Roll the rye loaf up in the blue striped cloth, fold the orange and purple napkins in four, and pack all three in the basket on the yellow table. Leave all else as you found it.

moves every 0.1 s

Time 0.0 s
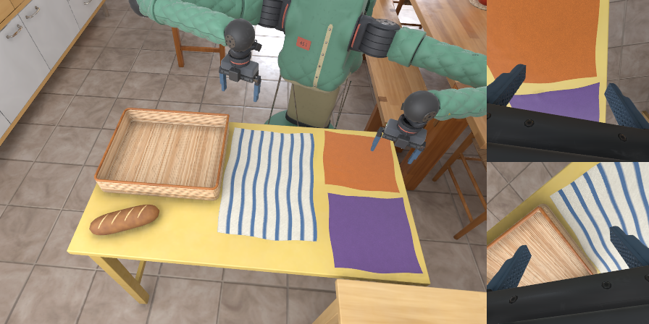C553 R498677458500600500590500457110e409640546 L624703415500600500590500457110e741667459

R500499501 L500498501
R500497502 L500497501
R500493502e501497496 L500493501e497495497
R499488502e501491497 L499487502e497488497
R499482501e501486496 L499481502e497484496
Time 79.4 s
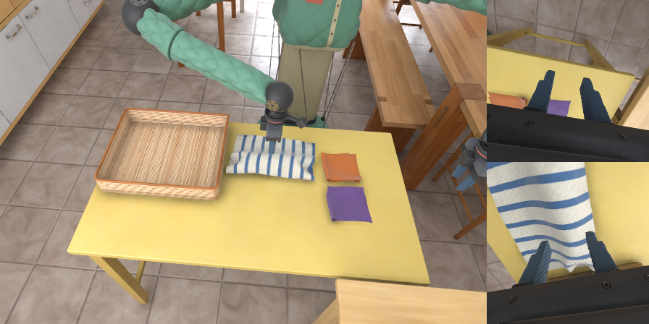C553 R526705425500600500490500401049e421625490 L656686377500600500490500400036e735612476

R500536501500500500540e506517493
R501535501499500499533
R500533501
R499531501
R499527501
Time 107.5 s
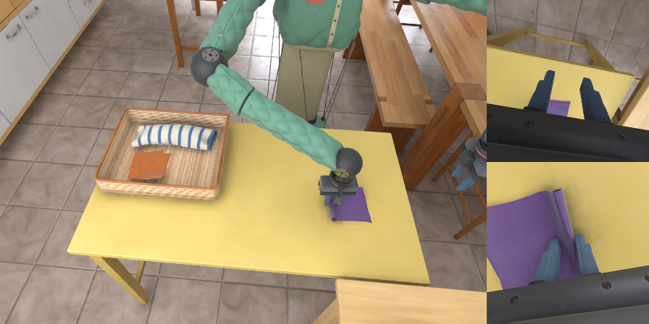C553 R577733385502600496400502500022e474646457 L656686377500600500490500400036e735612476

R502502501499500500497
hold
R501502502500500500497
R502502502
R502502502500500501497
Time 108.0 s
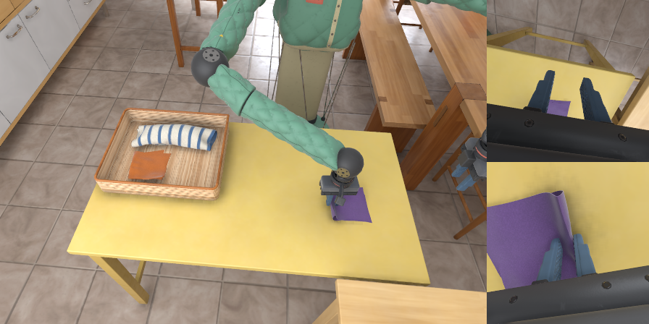C553 R578733385502600496400502500016e474646457 L656686377500600500490500400036e735612476

R502502502
R502502502500500500497
R502502502
R502502502500500500497
hold
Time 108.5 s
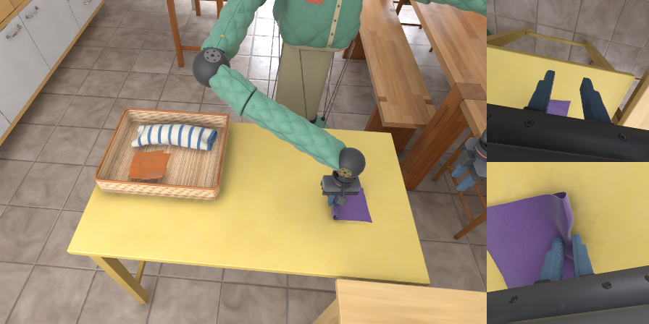C553 R579733386502600496400502500014e475646456 L656686377500600500490500400036e735612476

R501502501500500500497
hold
R500502501500500500497
hold
R500502502499500500494
R500501502499500500494
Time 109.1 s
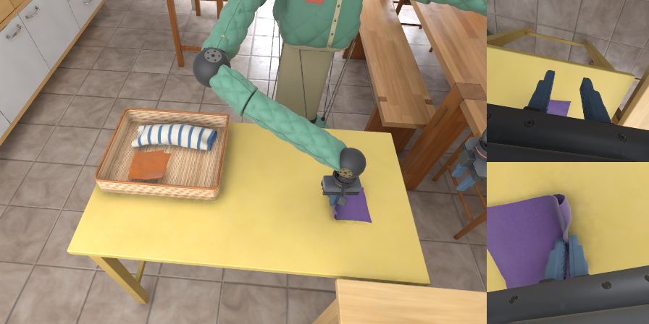C553 R579733385502600496400502500005e476646456 L656686377500600500490500400036e735612476

hold
R500500502
hold
R500498501
R499496501
R500490502
R500485502
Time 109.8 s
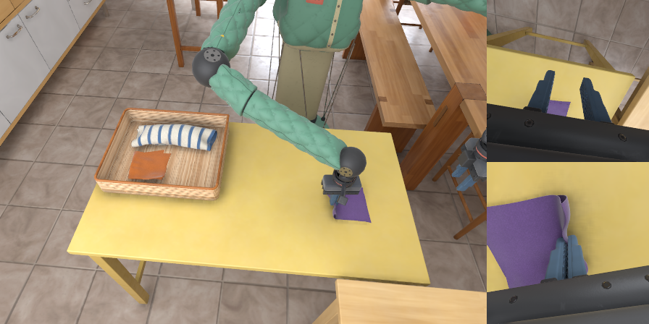C553 R579732386501600496400501500003e475645456 L656686377500600500490500400036e735612476

R499487501500500500495
hold
hold
hold
R500499501
hold
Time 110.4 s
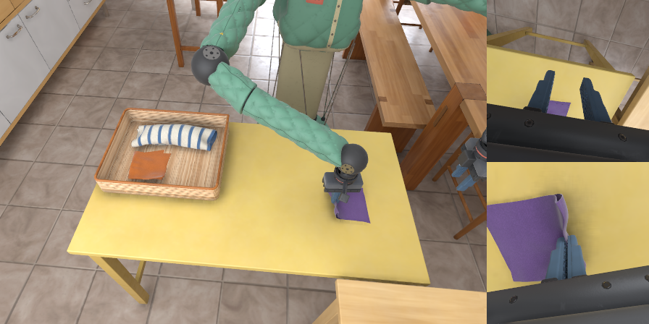C553 R579729386501600496400501500003e475644456 L656686377500600500490500400036e735612476

hold
hold
hold
hold
R498498501
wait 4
R503484501501500500500e509494496
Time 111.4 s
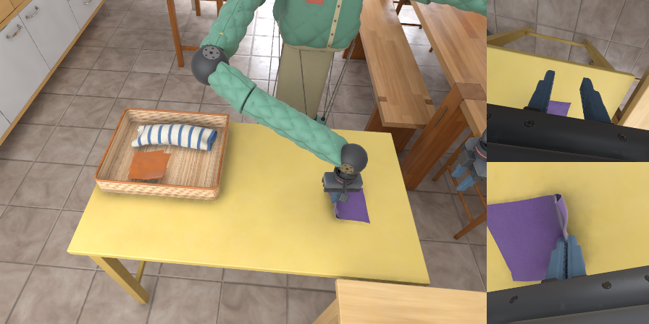C553 R579729386501600496400501500003e475644456 L656686377500600500490500400036e735612476

R506469501
R507455501502500501500
R505448502503500501500
R493444502503501501500
R479446503502503500500
